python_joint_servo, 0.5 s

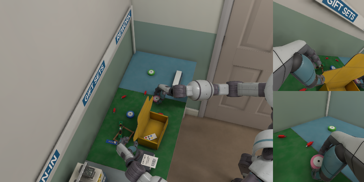R joints 63 26 -39 100 4 -88 98, 840 -144 28, 36 28 -89, 61 -79 0, 31, tips 21 21 153, 22 92 155, 9 54 88. L joints 59 53 -21 91 95 -50 28, 811 322 190, 5 -83 -56, -100 -5 -2, 34, tips 22 -31 153, 30 -85 155, 6 -85 154. Torso joints 432. Camera 378 974 1686, 30 -53 -79, -90 -43 -5
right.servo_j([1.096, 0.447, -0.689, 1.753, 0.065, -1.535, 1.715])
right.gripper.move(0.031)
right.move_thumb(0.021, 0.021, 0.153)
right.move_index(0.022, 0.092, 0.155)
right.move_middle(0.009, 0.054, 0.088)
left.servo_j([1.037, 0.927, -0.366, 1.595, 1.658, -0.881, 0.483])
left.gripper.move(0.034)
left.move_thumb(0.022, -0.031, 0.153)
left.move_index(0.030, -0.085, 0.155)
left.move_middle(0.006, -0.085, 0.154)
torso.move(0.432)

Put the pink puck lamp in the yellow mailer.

right.servo_j([1.152, 0.450, -0.673, 1.797, 0.107, -1.619, 1.690])
right.gripper.move(0.016)
right.move_thumb(0.022, 0.031, 0.152)
right.move_index(0.023, 0.083, 0.154)
right.move_middle(0.009, 0.054, 0.081)
